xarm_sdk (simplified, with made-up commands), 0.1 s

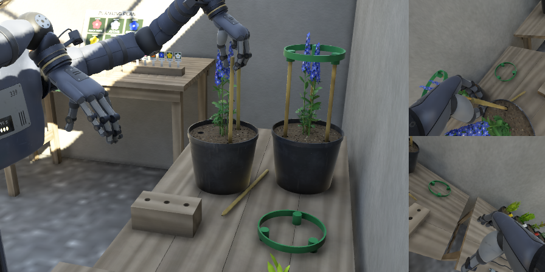R 433 -83 355, 0 0 -100, 100 0 0, 96, tips 15 -12 123, 21 106 124, 4 106 125, -13 107 122, -28 104 102. L 562 391 405, -4 6 -100, -99 14 5, 19, tips 15 -30 125, 25 -64 125, 7 -64 125, -10 -42 57, -22 -41 52. Base. Camera 981 -790 686, -36 86 -37, 92 39 0
right.set_servo_cartesian([433.5, -83.2, 354.7, -180.0, 0.0, 90.0])
right.set_gripper_position(850)
right.move_thumb(14.9, -12.0, 123.1)
right.move_index(21.1, 105.7, 124.2)
right.move_middle(3.9, 106.3, 125.3)
right.move_ring(-12.5, 106.7, 121.6)
right.move_little(-28.1, 104.4, 102.2)
left.set_servo_cartesian([561.8, 391.1, 404.5, 177.1, 2.9, -98.2])
left.set_gripper_position(170)
left.move_thumb(15.1, -30.0, 124.6)
left.move_index(24.5, -63.9, 125.4)
left.move_middle(6.7, -64.4, 125.0)
left.move_ring(-10.0, -42.5, 57.4)
left.move_little(-21.9, -41.3, 52.2)
base.move(0.0, 0.0, 0.0)

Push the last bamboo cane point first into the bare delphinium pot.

left.set_servo_cartesian([561.7, 391.1, 404.8, 177.1, 2.9, -98.2])
left.set_gripper_position(234)
left.move_thumb(15.2, -26.2, 124.5)
left.move_index(23.5, -67.9, 125.4)
left.move_middle(6.7, -67.9, 125.1)
left.move_ring(-10.0, -40.9, 62.9)
left.move_little(-21.4, -39.7, 57.1)
